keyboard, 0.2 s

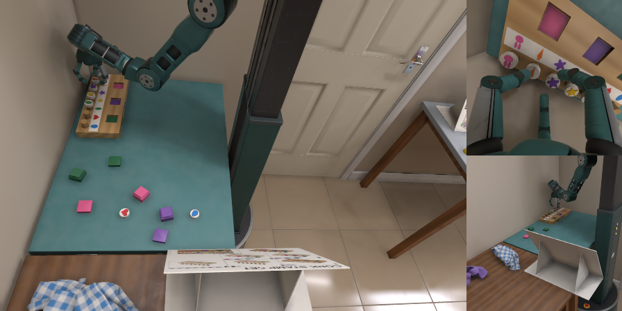R -430 830 1009, -8 100 3, 7 4 -100, 52, tips 0 -35 153, 30 17 152, -30 17 153. Base. Camera 919, 13 77 63, 99 -16 0

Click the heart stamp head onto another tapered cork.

> d17 s44 i1 e12 j8 z3
